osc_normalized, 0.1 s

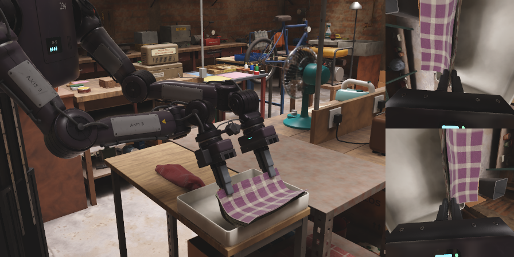R 571 -65 96, 34 -34 -88, 62 -62 48, 8. L 680 43 98, 34 -35 -87, -62 61 -49, 8. Base. Camera 631 -893 526, -16 94 -30, 99 16 -3

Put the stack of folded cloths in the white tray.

[-0.028, 0.027, -0.028, 0.000, 0.000, 0.000, 1.00, -0.026, 0.026, -0.035, 0.008, 0.010, 0.005, 1.00, 0.000, 0.000, 0.000]
